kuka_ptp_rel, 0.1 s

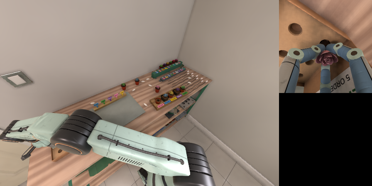R joints -48 59 51 -15 59 45, 486 503 900, 18 1 -98, 97 16 18, 4, tips 0 -9 146, 8 5 146, -10 6 145. Torso joints 283. Base. Head -33 46. Camera 39 166 1534, 58 -38 -72, -55 -84 0

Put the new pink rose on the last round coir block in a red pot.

PTP_REL {A1 0.24, A2 -1.90, A3 0.95, A4 0.80, A5 0.80, A6 -1.26}
GRIP(0.2)
